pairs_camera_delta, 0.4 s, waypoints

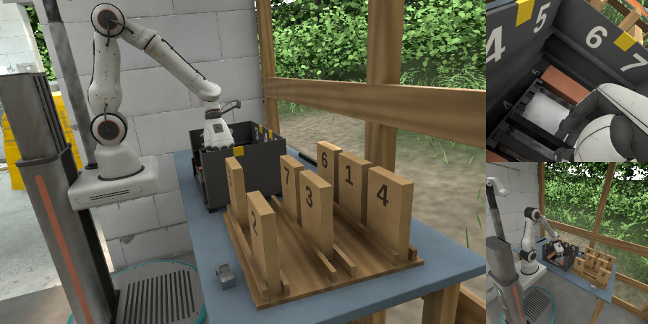R -60 17 1195, 7 85 53, 26 49 -83, 8, tips 21 50 176, 34 80 179, 10 80 178, -14 61 79, -31 59 73. Base. Camera 475, -11 -94 -32

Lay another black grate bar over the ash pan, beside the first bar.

position x=+0 y=-6 z=-4 rotation rx=+0.1 ry=+0.0 rz=+0.0 grip=+6 thumb thumb_x=+0 thumb_y=-3 thumb_z=+0 index index_x=+0 index_y=+4 index_z=+0 middle middle_x=+0 middle_y=+3 middle_z=+0 ring ring_x=+0 ring_y=+0 ring_z=+0 little little_x=+1 little_y=+0 little_z=+0 | base forward=+0 left=+0 turn_left=+0.0
